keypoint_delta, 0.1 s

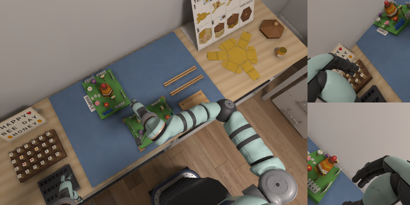R -72 855 256, -17 95 26, -51 -31 81, 34, tips 12 16 105, 20 62 105, 5 63 105. L -291 847 -45, 0 100 0, 53 0 -85, 81, tips 13 10 103, 18 -89 104, 3 -89 105. Base. Camera 1098, 0 95 32, 100 0 0

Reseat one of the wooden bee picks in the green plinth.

R500506500502502496497499504t500500500i500500500m500500500 L500500501 B500500500
